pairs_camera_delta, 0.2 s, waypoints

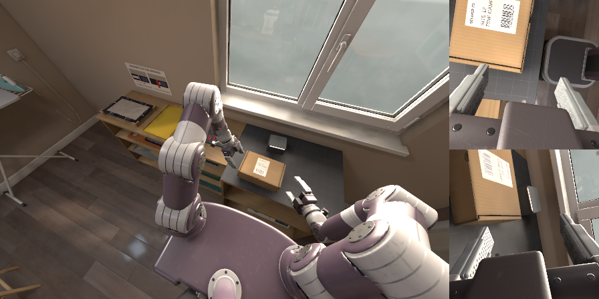R 337 183 736, -15 -55 82, 17 -84 -52, 94. L 72 51 814, 43 67 61, -42 74 -52, 94. Base. Head 23 54. Camera 903, 0 -58 -81

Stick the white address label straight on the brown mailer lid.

R: position x=+0 y=+1 z=+1 rotation rx=-0.3 ry=-0.1 rz=+0.2 | L: position x=-5 y=-3 z=-1 rotation rx=-0.5 ry=-0.8 rz=+0.3 | base forward=+0 left=+0 turn_left=+0.0 | head pan=-0.8 tilt=-0.2
